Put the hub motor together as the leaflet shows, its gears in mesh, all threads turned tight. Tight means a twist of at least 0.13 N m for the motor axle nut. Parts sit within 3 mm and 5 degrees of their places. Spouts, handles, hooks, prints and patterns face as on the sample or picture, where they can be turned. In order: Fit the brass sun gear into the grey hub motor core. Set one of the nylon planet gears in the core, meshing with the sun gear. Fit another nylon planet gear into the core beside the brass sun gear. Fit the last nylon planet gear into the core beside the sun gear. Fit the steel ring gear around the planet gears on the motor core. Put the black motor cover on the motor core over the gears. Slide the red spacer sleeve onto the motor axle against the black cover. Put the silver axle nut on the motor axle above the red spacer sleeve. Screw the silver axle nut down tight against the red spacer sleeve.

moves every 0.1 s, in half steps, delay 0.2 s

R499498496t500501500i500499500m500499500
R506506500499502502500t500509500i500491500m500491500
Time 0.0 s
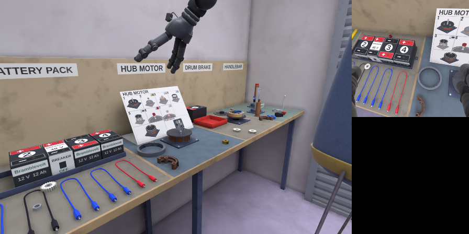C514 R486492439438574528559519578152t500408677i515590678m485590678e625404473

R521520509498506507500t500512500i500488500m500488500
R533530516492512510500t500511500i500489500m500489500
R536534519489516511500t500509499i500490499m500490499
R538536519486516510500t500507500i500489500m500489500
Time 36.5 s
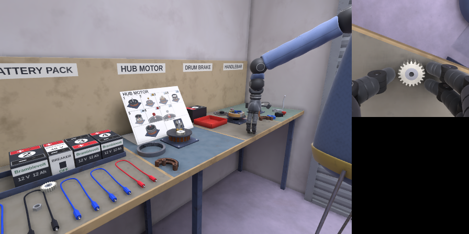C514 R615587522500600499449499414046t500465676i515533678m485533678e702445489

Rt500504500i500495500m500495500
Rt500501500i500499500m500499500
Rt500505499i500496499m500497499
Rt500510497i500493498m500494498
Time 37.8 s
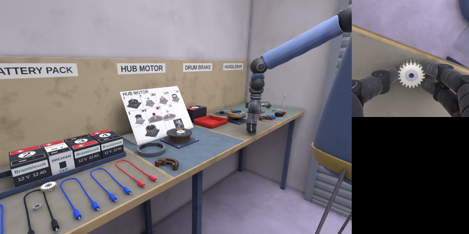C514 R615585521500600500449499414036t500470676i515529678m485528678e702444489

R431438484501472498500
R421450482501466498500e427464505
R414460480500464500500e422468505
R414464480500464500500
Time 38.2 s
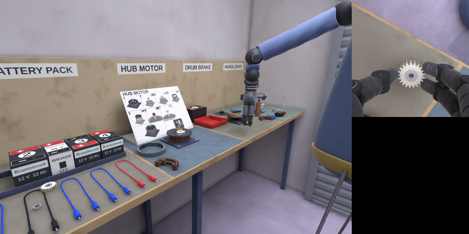C514 R604573519500600500463500407036t500470676i515528678m485528678e697437489

R414466480500464500500
R414472480500464500500
R412474481500462500500
R409476479500462500500e416486496
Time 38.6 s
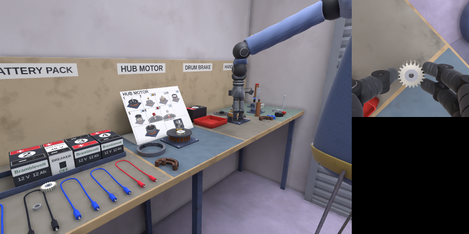C514 R585566516500600500489500401036t500470676i515528678m485528678e680430490

R409478479500464500500e413484493
R409478479500464500500e414486490
R409480479501464502500e416490488
R409482479501464502500
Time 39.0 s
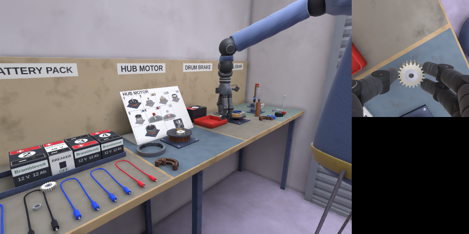C514 R566562512500600499517499401036t500470676i515528678m485528678e662426489

R411484479502464499500
R409486479502464499500
R409490479501464502500
R407492478501462502500
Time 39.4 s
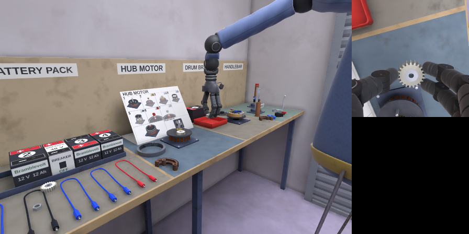C514 R546558509500600500543500410036t500470676i515528678m485528678e643423485

R409496477502464499500e407502469
R411504477502464499500e404508466
R417514477501464502500e415516469
R428526478501464502500
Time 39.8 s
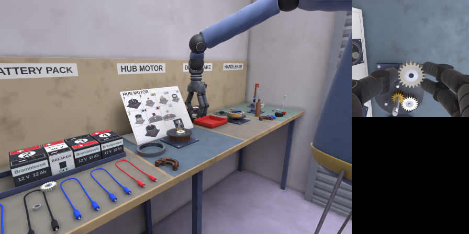C514 R526558505501600500566500425036t500470676i515528678m485528678e624423480

R453532486501470502500
R474534488501478502500
R492526494502488501500
R496518495
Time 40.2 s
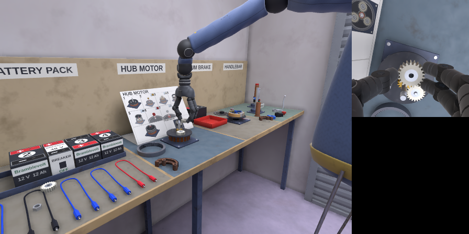C514 R513564501500600499583499444036t500470676i515528678m485528678e609426474

R496512495
R497508497
R499504496
hold
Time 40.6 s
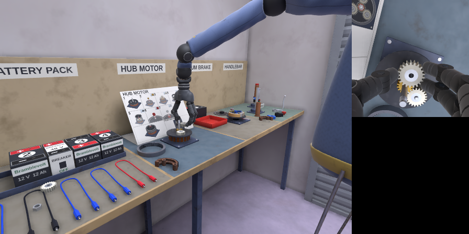C514 R512568501500600500585500447036t500470676i515528678m485528678e607429474

hold
R499496498
hold
R499498498499500498500
R499498498
hold
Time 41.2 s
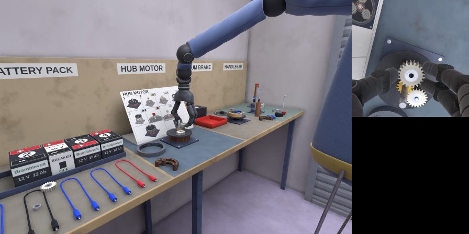C514 R512569501500600500584501446036t500470676i515528678m485528678e607429474

hold
R499498496498502501500
R497500497
R497504497
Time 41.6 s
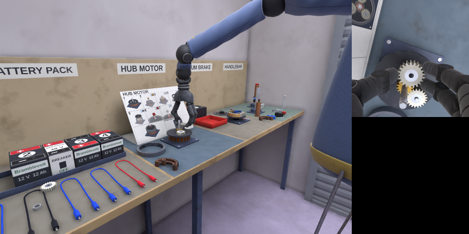C514 R512569501500600500584500446036t500470676i515528678m485528678e606430474

R499504496
R499506498
R499506498
hold
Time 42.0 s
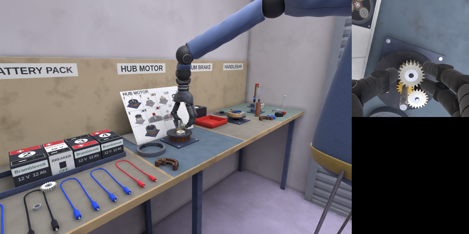C514 R512570501500600499584499446036t500470676i515528678m485528678e606431474

R499500498
hold
hold
R499508496
R499516496
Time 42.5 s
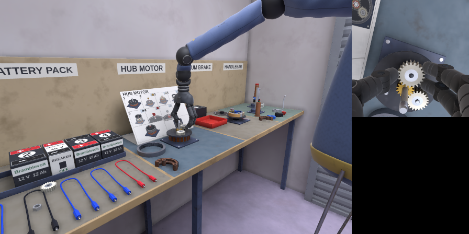C514 R512571501500600499584499446036t500470676i515529678m485528678e606432474

R499518498
R499510498t500509497i500493498m500494498
Rt500503499i500497499m500498499
R499496498t500499500i500501500m500501500
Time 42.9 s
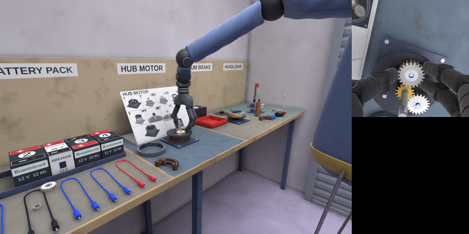C514 R512574501500600499584499446036t500470676i515529678m485528678e605434474

Rt500498500i500502500m500502500
R499496498t500497500i500503500m500503500
R499492498t500496500i500504500m500504500
R499484498t500496500i500505500m500505500
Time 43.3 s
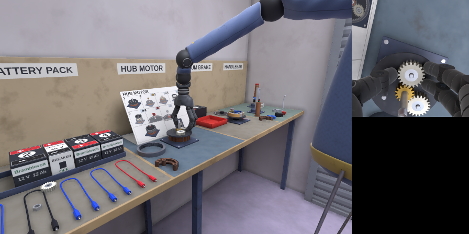C514 R512575501500600499584499446040t500467676i515531678m485530678e605434474

R499464498
R501444496i500502500
R507424488
R516414477
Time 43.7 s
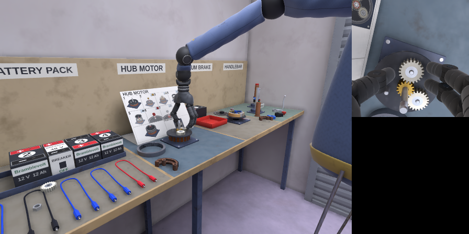C514 R512570501500600499584500446049t500463676i515535678m485535678e606432474

R532416464e534438497
R538424457
R526452468
hold
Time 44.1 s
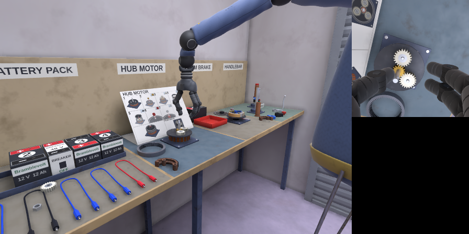C514 R517552495500600500584500446050t500463676i515536678m485535678e613419474

hold
R496500499
hold
hold
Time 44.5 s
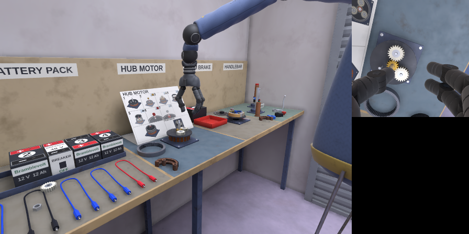C514 R519549493500600499584500446050t500463676i515536678m485535678e617414474

R501496496
R501496498
hold
hold
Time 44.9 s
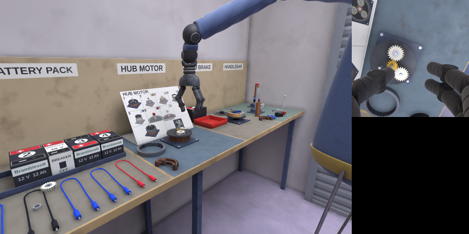C514 R519548493500600499584499446050t500463676i515536678m485535678e617414473

hold
B501500503
B506499512
B513498525
B519497538
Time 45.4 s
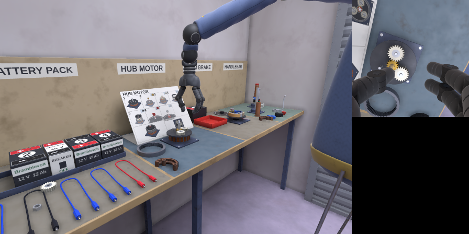C514 R518548493500600499584499446050t500463676i515536678m485535678e616414474

B524497550
B529497559
B533496567
B536496573
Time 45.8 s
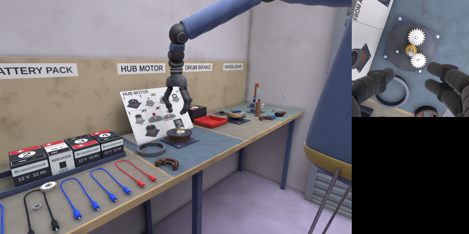C514 R499548488500600499589499455050t500463676i515536678m485535678e598414480

B537496575
B537496576
B537497575
B534497569
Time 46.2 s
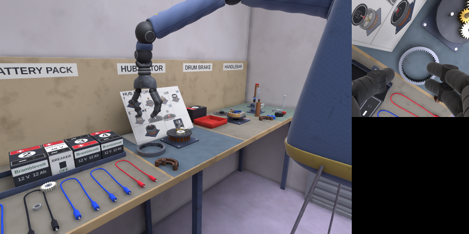C514 R462548473500600499597499475050t500463676i515536678m485535678e561414485

R501496496 B530497562
B526497553
B521497542
B514498529
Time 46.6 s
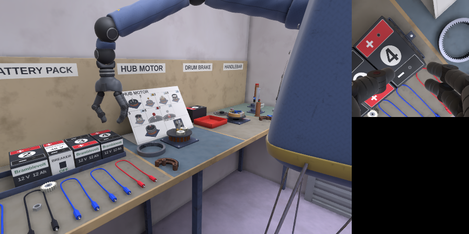C514 R429549450501600499600499496050t500463676i515536678m485535678e523413483

B507499516
hold
hold
hold
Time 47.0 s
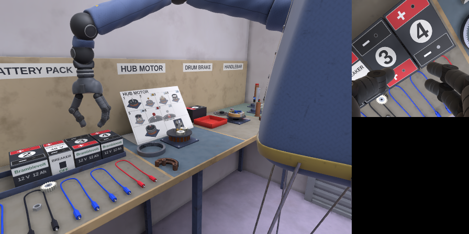C514 R416548438501600499600499505050t500463676i515536678m485535678e507413480

hold
hold
hold
hold
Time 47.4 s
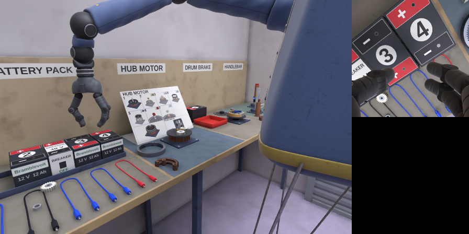C514 R416548438501600499600499505050t500463676i515536678m485535678e507413480

hold
R499494482t500499500m500501500
R496492464500498500500
R495500450500492500500
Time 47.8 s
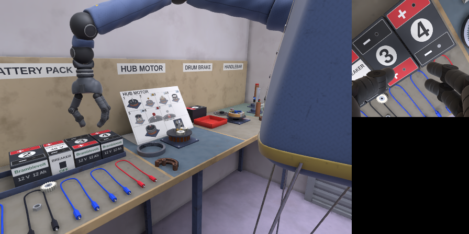C514 R416548438501600499600499505050t500463676i515536678m485535678e507413480

R495510443500484500500
R494516441502474499500
R492518442502468501500
R491520444501466502500
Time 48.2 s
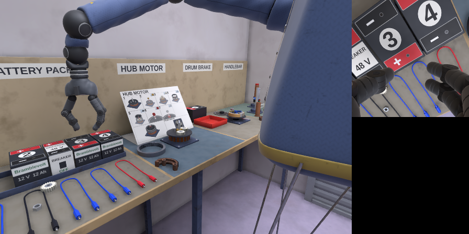C514 R415549428501600499599499514051t500462676i515536678m485536678e504414475

R491520444501464502500
R487520445501464502500
R485520446500466500500e474534466
R482522449500472500500e473544468
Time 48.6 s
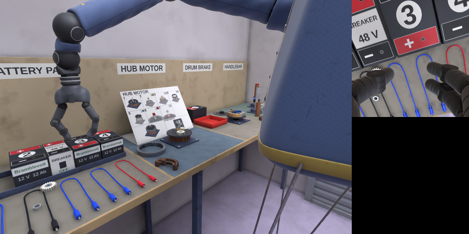C514 R412554416500600500592500539051t500462676i515536678m485536678e499415465

R478526450501480502500e473550470
R469530446501488502500e469564463
R461538442e465572449
R449548443e463588440
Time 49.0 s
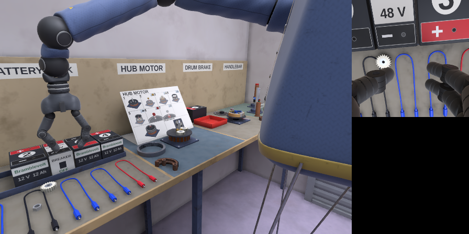C514 R407559405500600500583500556051t500462676i515536678m485536678e493422457

R444556447e464600437
R457560462e472600452
R474554480
R490538494
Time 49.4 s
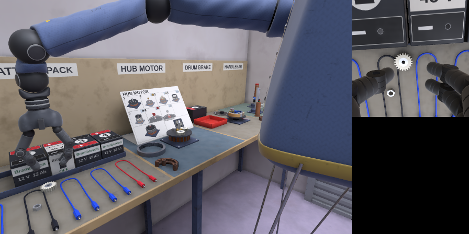C514 R396571394501600500583500556051t500462676i515536678m485536678e486440445

R498522499
R502508501
hold
hold
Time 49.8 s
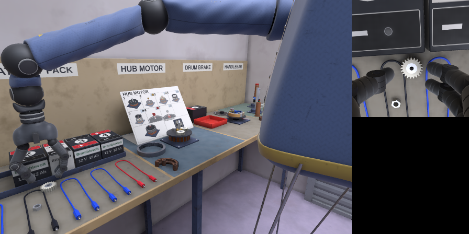C514 R394579393500600500583500556051t500462676i515536678m485536678e483450440

hold
hold
hold
R502498501
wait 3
R504512499
R503528497498500501500e498542499
